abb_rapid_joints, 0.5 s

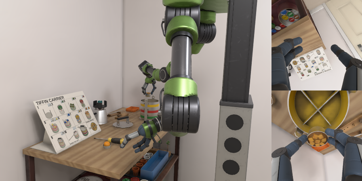R joints 41 43 59 -40 -89 -92, 546 -710 1025, 15 -12 -98, 62 79 0, 42, tips 0 -30 145, 12 27 146, -12 32 147. L joints -76 -48 128 -68 -109 -36, 279 219 952, 69 5 -72, 35 85 40, 66, tips 0 42 146, 12 -41 147, -12 -40 147. Torso joints 719. Base. Camera -119 1088 1342, 39 -91 -15, -92 -40 2
T_ROB_R: MoveAbsJ [40.6,42.8,59.3,-39.6,-89.2,-92.3], vmax, fine, tool0;
T_ROB_R: g_MoveTo 41.9;
T_ROB_R: Set_thumb [0.0,-29.7,145.1];
T_ROB_R: Set_index [11.5,27.1,145.9];
T_ROB_R: Set_middle [-11.5,31.7,146.8];
T_ROB_L: MoveAbsJ [-75.6,-48.3,128.1,-67.8,-108.8,-36.1], vmax, fine, tool0;
T_ROB_L: g_MoveTo 65.5;
T_ROB_L: Set_thumb [0.0,42.0,145.6];
T_ROB_L: Set_index [11.5,-40.7,146.6];
T_ROB_L: Set_middle [-11.5,-40.5,146.7];
Set_torso [718.6];
Set_base [0.0,0.0,0.0];

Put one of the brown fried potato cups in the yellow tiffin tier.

T_ROB_R: MoveAbsJ [40.5,42.3,52.3,-39.7,-83.5,-87.4], vmax, fine, tool0;
T_ROB_R: g_MoveTo 27.1;
T_ROB_R: Set_thumb [0.0,-22.3,143.6];
T_ROB_R: Set_index [11.5,23.5,145.0];
T_ROB_R: Set_middle [-11.5,22.1,145.2];
T_ROB_L: g_MoveTo 66.1;
T_ROB_L: Set_thumb [0.0,42.4,145.6];
T_ROB_L: Set_index [11.5,-41.1,146.6];
T_ROB_L: Set_middle [-11.5,-40.8,146.7];
Set_base [0.0,-0.1,0.0];
